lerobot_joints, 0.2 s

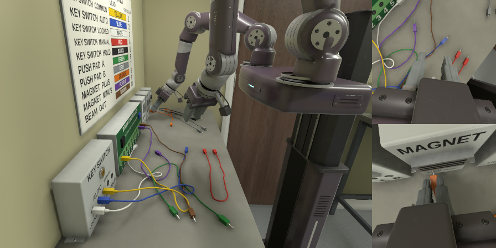R joints 35 64 17 85 -53 -26 20, 520 -416 65, 59 2 -81, 1 -100 -2, 11. L joints -6 11 51 121 -52 -37 -3, 330 54 191, 28 -51 -82, -87 -50 1, 31. Torso joints 881. Base. Camera 361 722 419, -2 -93 -36, -100 1 4
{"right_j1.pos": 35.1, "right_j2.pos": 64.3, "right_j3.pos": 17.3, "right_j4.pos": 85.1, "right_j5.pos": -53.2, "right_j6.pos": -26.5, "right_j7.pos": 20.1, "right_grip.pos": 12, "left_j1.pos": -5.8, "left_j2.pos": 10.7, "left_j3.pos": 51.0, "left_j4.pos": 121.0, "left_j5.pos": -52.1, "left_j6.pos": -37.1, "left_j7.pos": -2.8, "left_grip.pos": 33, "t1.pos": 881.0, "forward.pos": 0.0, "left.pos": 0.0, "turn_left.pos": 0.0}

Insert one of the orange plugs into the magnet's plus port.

{"right_j1.pos": 34.7, "right_j2.pos": 65.5, "right_j3.pos": 16.0, "right_j4.pos": 83.9, "right_j5.pos": -55.0, "right_j6.pos": -26.1, "right_j7.pos": 22.1, "right_grip.pos": 0, "left_j1.pos": -5.8, "left_j2.pos": 11.0, "left_j3.pos": 50.8, "left_j4.pos": 120.8, "left_j5.pos": -52.4, "left_j6.pos": -36.9, "left_j7.pos": -2.5, "left_grip.pos": 33, "t1.pos": 880.9, "forward.pos": 0.1, "left.pos": 0.0, "turn_left.pos": 0.0}
